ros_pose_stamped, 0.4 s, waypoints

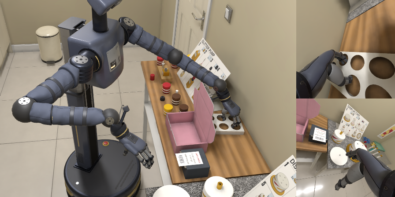R 440 -419 203, 5 0 -100, 100 0 5, 96, tips 15 -12 123, 21 106 124, 4 106 125, -13 107 122, -28 104 102. L 739 159 30, 3 8 -100, -92 40 0, 50, tips 15 -14 124, 23 -79 125, 6 -79 126, -10 -40 66, -21 -39 60. Base. Camera 767 -1201 1187, -28 73 -62, 92 38 4
right_pose: {position: {x: 0.4403, y: -0.4193, z: 0.2028}, orientation: {x: 0.707, y: 0.707, z: 0.017, w: 0.017}}
right_gripper: {position: 0.0960}
right_thumb: {thumb_x: 0.0149, thumb_y: -0.0121, thumb_z: 0.1231}
right_index: {index_x: 0.0211, index_y: 0.1057, index_z: 0.1242}
right_middle: {middle_x: 0.0040, middle_y: 0.1063, middle_z: 0.1253}
right_ring: {ring_x: -0.0125, ring_y: 0.1067, ring_z: 0.1216}
right_little: {little_x: -0.0281, little_y: 0.1044, little_z: 0.1022}
left_pose: {position: {x: 0.7386, y: 0.1589, z: 0.0296}, orientation: {x: -0.547, y: 0.836, z: 0.026, w: 0.036}}
left_gripper: {position: 0.0497}
left_thumb: {thumb_x: 0.0150, thumb_y: -0.0145, thumb_z: 0.1240}
left_index: {index_x: 0.0233, index_y: -0.0791, index_z: 0.1254}
left_middle: {middle_x: 0.0060, middle_y: -0.0793, middle_z: 0.1255}
left_ring: {ring_x: -0.0095, ring_y: -0.0401, ring_z: 0.0657}
left_little: {little_x: -0.0209, little_y: -0.0392, little_z: 0.0597}
base: {forward: 0.0000, left: 0.0000, turn_left: 0.000}

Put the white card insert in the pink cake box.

right_pose: {position: {x: 0.4400, y: -0.4194, z: 0.2035}, orientation: {x: 0.707, y: 0.707, z: 0.017, w: 0.017}}
left_pose: {position: {x: 0.7372, y: 0.1629, z: 0.0305}, orientation: {x: -0.547, y: 0.836, z: 0.026, w: 0.035}}
left_gripper: {position: 0.0441}
left_thumb: {thumb_x: 0.0150, thumb_y: -0.0185, thumb_z: 0.1240}
left_index: {index_x: 0.0233, index_y: -0.0751, index_z: 0.1254}
left_middle: {middle_x: 0.0060, middle_y: -0.0743, middle_z: 0.1256}
left_ring: {ring_x: -0.0096, ring_y: -0.0401, ring_z: 0.0654}
left_little: {little_x: -0.0215, little_y: -0.0392, little_z: 0.0590}
